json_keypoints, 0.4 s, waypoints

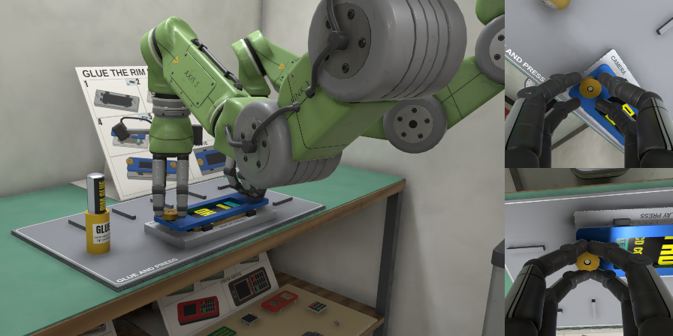R 437 -103 905, -1 0 -100, 5 100 0, 0, tips 20 -7 144, 18 5 143, -18 5 143, -18 -4 142. L 441 96 918, 1 0 -100, 73 -69 0, 19, tips 18 18 147, 18 -17 147, -18 -18 147, -18 16 147. Base. Camera -182 646 1192, 62 -75 -24, -76 -64 4
{"right": {"points": [437.9, -103.1, 1025.5, 436.7, -113.5, 905.5, 437.7, -93.5, 905.4], "thumb": [20.0, -7.1, 144.2], "index": [18.4, 5.0, 143.0], "middle": [-18.4, 5.3, 143.0], "ring": [-18.4, -4.2, 141.6]}, "left": {"points": [440.1, 95.9, 1038.3, 455.0, 82.5, 918.3, 426.6, 109.2, 918.2], "thumb": [18.5, 18.3, 147.2], "index": [18.4, -16.6, 146.8], "middle": [-18.4, -17.9, 147.1], "ring": [-18.4, 16.2, 146.6]}, "base": [0.0, 0.0, 0.000]}

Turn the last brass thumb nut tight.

{"right": {"points": [441.7, -103.0, 1026.8, 433.3, -108.8, 906.8, 450.6, -98.9, 906.8], "thumb": [17.9, 2.8, 140.2], "index": [18.4, -8.3, 138.0], "middle": [-18.4, -6.8, 138.2], "ring": [-18.4, 3.7, 138.7]}, "left": {"points": [441.9, 96.3, 1037.7, 455.4, 83.7, 917.7, 428.3, 108.5, 917.7], "thumb": [18.0, 17.2, 146.4], "index": [18.4, -16.2, 147.1], "middle": [-18.4, -16.9, 147.0], "ring": [-18.4, 16.6, 146.7]}, "base": [-0.1, 0.0, 0.000]}
